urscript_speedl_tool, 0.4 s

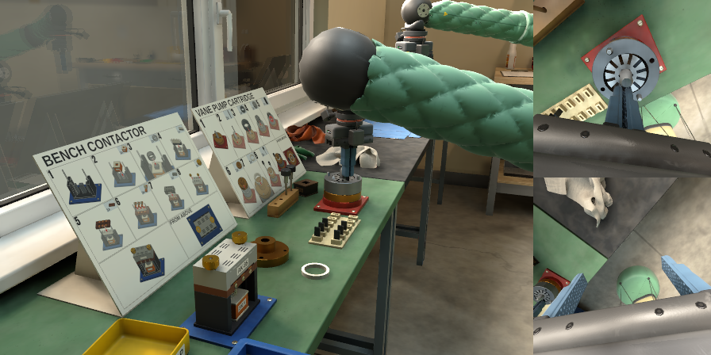R 438 194 1559, 0 100 -1, 87 0 49, 110. L 202 374 1230, 0 100 0, 93 0 36, 3. Camera 474, 0 30 95, 100 1 0

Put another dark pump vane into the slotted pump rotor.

speedl(in_tool([0.000, 0.000, 0.000, 0.00, 0.00, 0.00]), a=5) # right
rq_move(0) # right
speedl(in_tool([-0.001, 0.002, 0.025, 0.00, 0.00, 0.00]), a=5) # left
rq_move(255) # left
